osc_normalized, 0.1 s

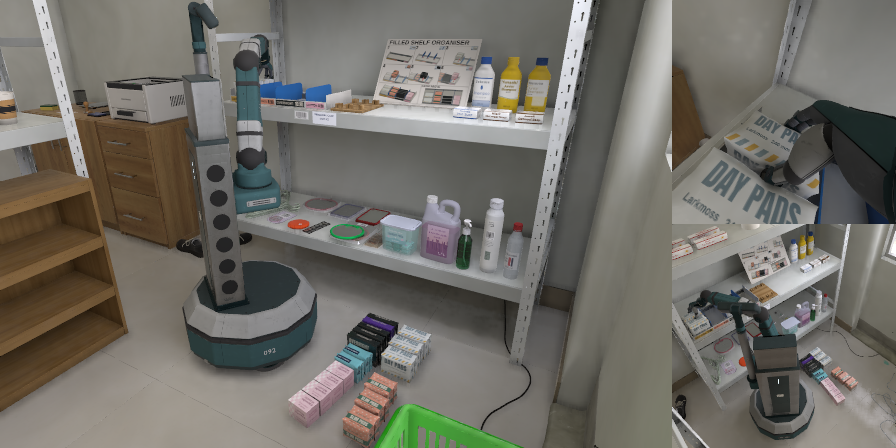R 256 543 1014, -26 33 -91, 79 62 0, 62, tips 15 9 125, 21 85 126, 4 86 126. Base. Camera -311 -1660 1253, 36 84 -40, 92 -40 -1

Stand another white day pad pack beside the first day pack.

[0.000, 0.000, 0.000, 0.000, 0.000, 0.000, -0.62, 0.000, -0.010, -0.003, 0.000, 0.000, 0.000, 0.000, 0.000, 0.000, 0.000, 0.000, 0.000]
